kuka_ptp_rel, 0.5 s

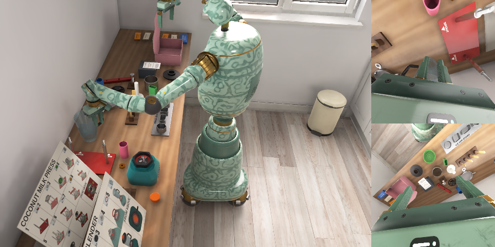R joints 139 8 -98 78 -90 121 -152, 411 2 492, 0 0 -100, 0 100 0, 110. L joints 50 67 -27 67 113 -126 20, 443 604 182, -1 -2 -100, 21 98 -3, 22. Torso joints 351. Base. Camera -493 1497 1285, 34 -67 -66, -88 -48 4

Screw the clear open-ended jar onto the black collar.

R: PTP_REL {A1 0.08, A2 -0.13, A3 0.06, A4 -0.03, A5 0.02, A6 0.04, A7 0.10}
L: PTP_REL {A1 22.01, A2 -19.47, A3 -3.89, A4 -29.23, A5 -20.54, A6 2.11, A7 -32.32}
SET_base({forward 0.1, left -0.1, turn_left -0.04})
